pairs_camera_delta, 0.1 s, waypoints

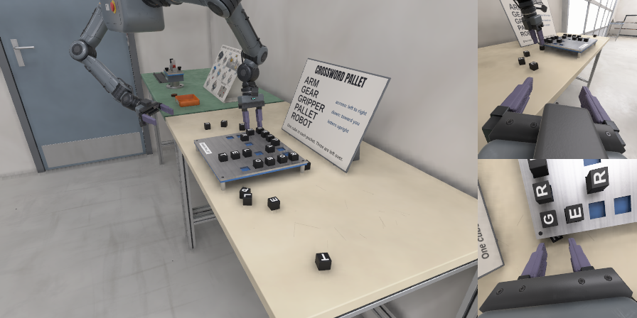R 59 -135 1235, 11 97 22, -93 18 -32, 44. L -338 -189 1355, 82 39 -42, -57 52 -63, 94. Base. Camera 1324, -2 -89 -45

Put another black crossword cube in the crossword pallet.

R: position x=+0 y=+3 z=+0 rotation rx=+0.3 ry=-0.1 rz=+0.1 | L: position x=+0 y=+0 z=+0 | base forward=+0 left=+0 turn_left=+0.0
